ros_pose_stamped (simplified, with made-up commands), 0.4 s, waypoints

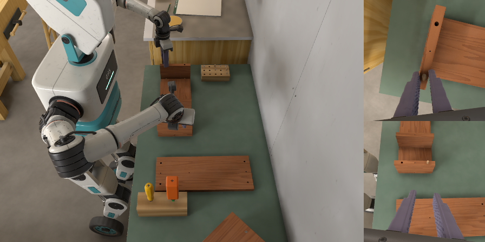R 420 -98 283, 0 46 -89, 100 0 1, 34. L 269 417 114, 0 0 -100, 50 -87 0, 18. Base. Camera 544 -787 1180, -10 61 -78, 99 15 -1
right_pose: {position: {x: 0.4202, y: -0.0980, z: 0.2835}, orientation: {x: -0.686, y: -0.688, z: -0.169, w: 0.165}}
right_gripper: {position: 0.0337}
left_pose: {position: {x: 0.2689, y: 0.4168, z: 0.1144}, orientation: {x: 0.966, y: 0.259, z: 0.002, w: 0.001}}
left_gripper: {position: 0.0181}
base: {forward: 0.0000, left: 0.0000, turn_left: 0.000}

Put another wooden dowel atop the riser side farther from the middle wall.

right_pose: {position: {x: 0.4203, y: -0.0970, z: 0.2828}, orientation: {x: -0.686, y: -0.688, z: -0.169, w: 0.165}}
left_pose: {position: {x: 0.2803, y: 0.4209, z: 0.1414}, orientation: {x: 0.966, y: 0.257, z: 0.000, w: 0.001}}
base: {forward: 0.0000, left: 0.0001, turn_left: 0.000}
